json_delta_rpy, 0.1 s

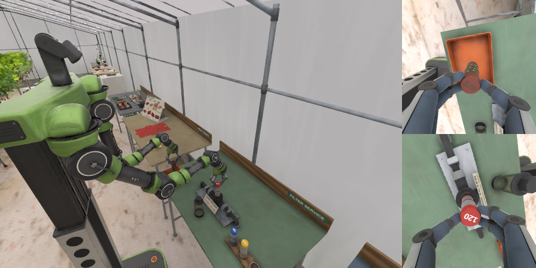R 662 5 182, -9 -1 -100, -99 6 9, 25, tips 0 -20 144, 12 23 146, -12 21 145. L 445 362 177, -8 0 -100, 99 -6 -8, 25, tips 0 26 144, 12 -16 146, -12 -17 146. Base. Camera 250 -787 1051, 31 82 -49, 93 -37 -3

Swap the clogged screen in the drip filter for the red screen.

{"right": {"position": {"x": 0.3, "y": -0.2, "z": -1.4}, "grip": 0.08}, "left": {"grip": 0.08}}
